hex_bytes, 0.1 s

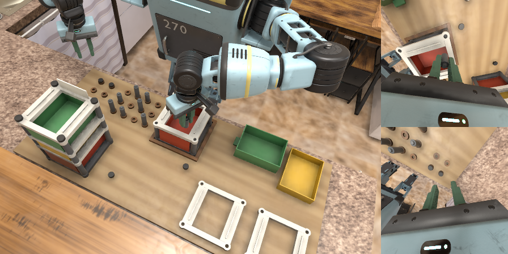R -332 658 738, 0 100 0, -94 0 -34, 31. L 20 674 473, 0 100 0, -82 0 -57, 17. Base. Camera 845, 4 83 56, 100 -5 0

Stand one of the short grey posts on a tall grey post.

800800800800800800B8A87A7ED82B800800800FF3800800800
